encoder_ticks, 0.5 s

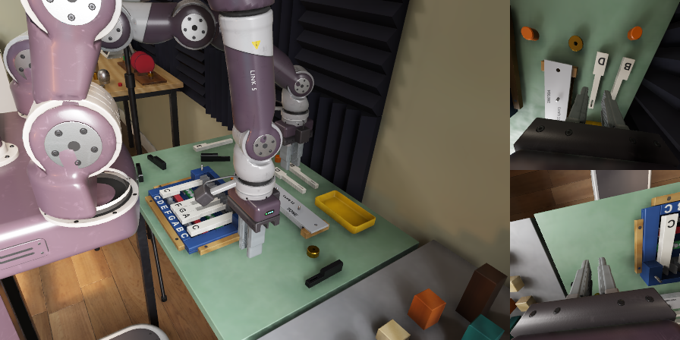R joints 12 9 45 118 0 8 -13, 304 -242 79, 0 0 -100, -1 100 0, 16. L joints -21 64 13 47 -1 54 -66, 580 -5 66, 2 0 -100, 100 5 2, 26. Torso joints 701. Base. Camera 16 -668 541, 48 71 -50, 84 -54 5
2189,2156,2555,3388,2052,2143,1898,16,1813,2777,2196,2588,2040,2663,1296,26,701,0,0,2048

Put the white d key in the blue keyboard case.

2189,2156,2555,3387,2053,2144,1898,16,1811,2798,2197,2575,2036,2646,1286,26,701,0,0,2048
